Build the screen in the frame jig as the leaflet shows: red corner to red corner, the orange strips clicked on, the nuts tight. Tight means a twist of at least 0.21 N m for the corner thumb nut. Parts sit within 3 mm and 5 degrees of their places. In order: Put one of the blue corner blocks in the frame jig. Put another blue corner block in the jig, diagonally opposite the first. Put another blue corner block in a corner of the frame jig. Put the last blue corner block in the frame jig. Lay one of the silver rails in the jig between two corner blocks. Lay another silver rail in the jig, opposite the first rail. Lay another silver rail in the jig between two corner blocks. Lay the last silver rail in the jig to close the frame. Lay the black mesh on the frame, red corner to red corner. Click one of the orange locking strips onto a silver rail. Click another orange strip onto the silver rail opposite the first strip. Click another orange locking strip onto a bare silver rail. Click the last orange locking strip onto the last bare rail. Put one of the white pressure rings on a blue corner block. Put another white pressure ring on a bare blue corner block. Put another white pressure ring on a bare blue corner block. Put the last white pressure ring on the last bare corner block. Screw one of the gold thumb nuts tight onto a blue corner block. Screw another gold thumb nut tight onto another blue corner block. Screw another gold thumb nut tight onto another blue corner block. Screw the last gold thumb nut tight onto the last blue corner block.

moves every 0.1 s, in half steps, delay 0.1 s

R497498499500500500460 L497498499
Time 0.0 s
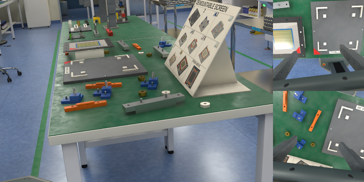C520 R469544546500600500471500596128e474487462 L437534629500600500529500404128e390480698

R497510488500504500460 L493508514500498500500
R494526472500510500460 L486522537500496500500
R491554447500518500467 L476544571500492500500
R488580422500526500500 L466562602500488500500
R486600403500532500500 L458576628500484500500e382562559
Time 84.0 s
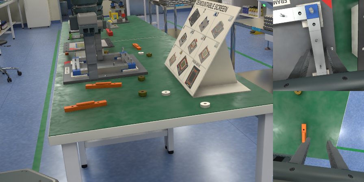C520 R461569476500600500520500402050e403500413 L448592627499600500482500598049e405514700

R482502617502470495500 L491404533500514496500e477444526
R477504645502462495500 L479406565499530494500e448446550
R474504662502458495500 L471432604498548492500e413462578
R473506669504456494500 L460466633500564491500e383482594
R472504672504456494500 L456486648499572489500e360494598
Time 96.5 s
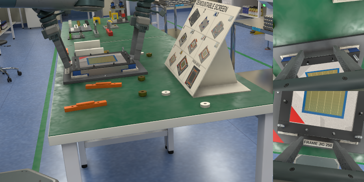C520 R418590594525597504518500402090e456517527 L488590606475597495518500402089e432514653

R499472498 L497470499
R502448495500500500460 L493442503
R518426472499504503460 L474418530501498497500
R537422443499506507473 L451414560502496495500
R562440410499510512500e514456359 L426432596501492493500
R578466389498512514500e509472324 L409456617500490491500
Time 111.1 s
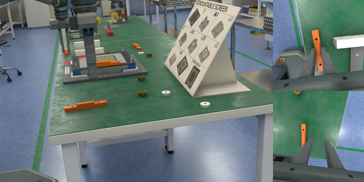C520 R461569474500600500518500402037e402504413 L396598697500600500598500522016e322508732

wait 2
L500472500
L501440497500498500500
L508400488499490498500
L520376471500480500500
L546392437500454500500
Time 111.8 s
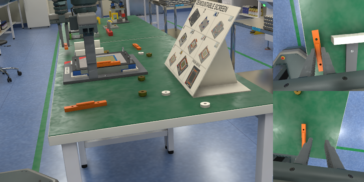C520 R461569474500600500518500402037e402504413 L397585695500600500597500526016e321506732

L572424403500430500500
L593460377498412501500
L602482364498402501500
L605492361500398500500
L604496359500398500500
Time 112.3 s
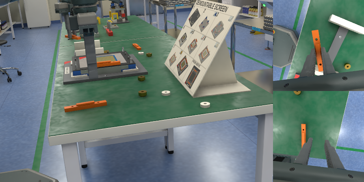C520 R461569474500600500518500402037e402504413 L412576676500600500572500569016e344507731

Re504500500 L604498359499398498500e689468436
L604498359499398498500e678460424
L601496362501398497500
L595500372499404498500
L572514403499426498500
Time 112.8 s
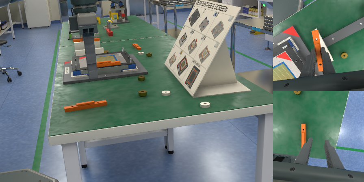C520 R461569474500600500518500402037e402504413 L435576645499600500504500600016e388504715

L546526437499452498500
L521526468
L508516488499488498500
L501506497499496498500
hold
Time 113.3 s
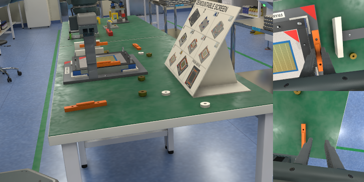C520 R461569474500600500518500402037e402504413 L442580637500600500483500598016e396506709

hold
L498498501
hold
hold
L497498504
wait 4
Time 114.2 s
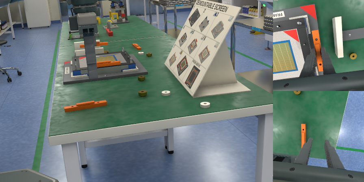C520 R461569474500600500518500402037e401504413 L442580637500600500482500598016e396506709

L508498488
L516500473
L526500457
L530502451
L527510454
L521518464e532506470
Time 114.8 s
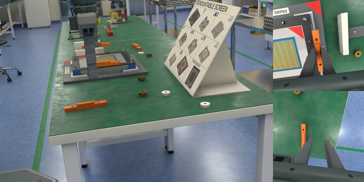C520 R461569474500600500518500402037e402504413 L445580632500600500483500598016e401506704

L510520480499498498500
L505518491
L501516497
L500516500
L498516501
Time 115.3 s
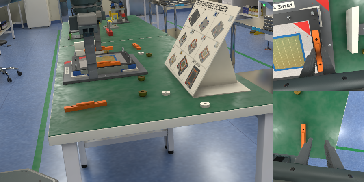C520 R461569474500600500518500402037e401504413 L448584627500600500482500598016e405508700

L498514501
L496514502
L496514502
hold
L498506501
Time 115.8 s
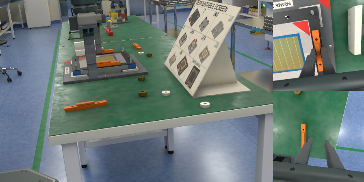C520 R461569474500600500518500402037e401504413 L448587627500600500482500598016e405510700

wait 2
L498510501
L498516501
L498522501
L498526501
L498528501
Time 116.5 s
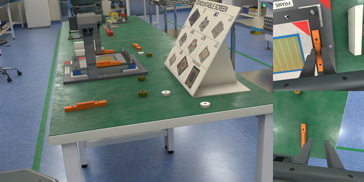C520 R461569474500600500518500402037e402504413 L448587627500600500482500598016e406510700

hold
L497528504
L497526504
L497520504
L496512502
L496504502
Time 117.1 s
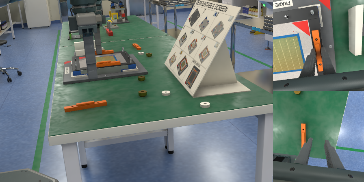C520 R461569474500600500518500402037e402504413 L448588627500600500482500598016e405511700

L498500501
L498496501
L498492501
hold
hold
